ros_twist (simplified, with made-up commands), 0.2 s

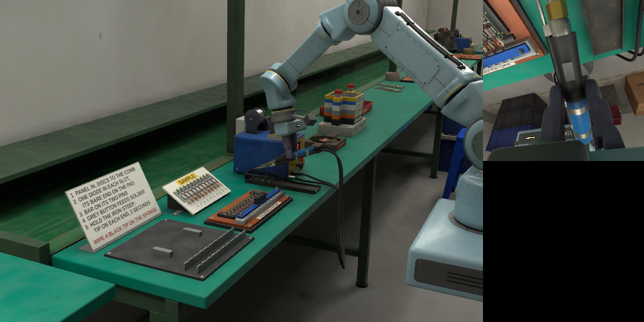R 582 -172 113, -24 7 -97, -14 -99 -3, 21. Base. Camera -7 1282 546, 43 -86 -28, -89 -45 1

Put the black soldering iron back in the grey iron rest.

twist: {linear: {x: 0.003, y: -0.081, z: -0.077}, angular: {x: -0.12, y: -0.64, z: 0.21}}
gripper: {position: 0.000}
cmd_vel: {linear: {x: 0.000, y: 0.000}, angular: {z: 0.00}}
